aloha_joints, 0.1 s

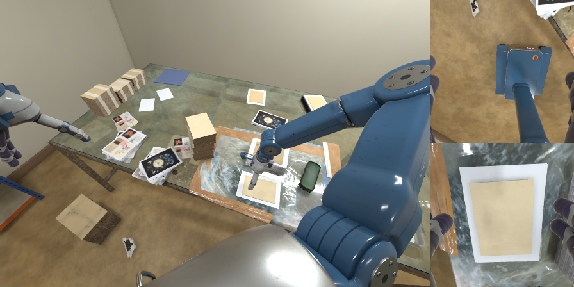R joints 141 58 127 -94 -36 93, 389 -343 109, 4 6 -100, 73 -68 -1, 102, tips 0 -60 146, 12 59 147, -12 59 147. L joints 160 0 89 0 -70 90, 547 225 447, 0 0 -100, 0 -100 0, 126, tips 0 75 145, 12 -74 147, -12 -74 147. Torso joints 771. Camera 148 -34 768, 57 -28 -78, -43 -90 1
[2.788, 0.000, 1.547, 0.000, -1.225, 1.571, 1.00, 0.000, 0.075, 0.145, 0.012, -0.074, 0.147, -0.012, -0.074, 0.147, 2.468, 1.007, 2.212, -1.639, -0.637, 1.628, 0.81, 0.000, -0.060, 0.146, 0.012, 0.059, 0.147, -0.012, 0.059, 0.147, 0.771]

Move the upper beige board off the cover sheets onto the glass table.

[2.787, 0.001, 1.546, 0.000, -1.225, 1.571, 1.00, 0.000, 0.075, 0.145, 0.012, -0.074, 0.147, -0.012, -0.074, 0.147, 2.400, 1.063, 2.195, -1.752, -0.667, 1.655, 0.75, 0.000, -0.055, 0.146, 0.012, 0.055, 0.147, -0.012, 0.055, 0.147, 0.771]
